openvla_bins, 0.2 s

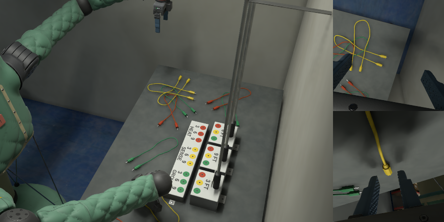R -131 292 1475, -51 25 82, -65 51 -56, 30. L -22 -408 1840, -2 74 68, 30 -64 71, 110. Base. Camera 1249, 1 -74 -68

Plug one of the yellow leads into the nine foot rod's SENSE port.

126 134 135 134 123 133 70 128 128 128 128 128 128 255 128 128 128
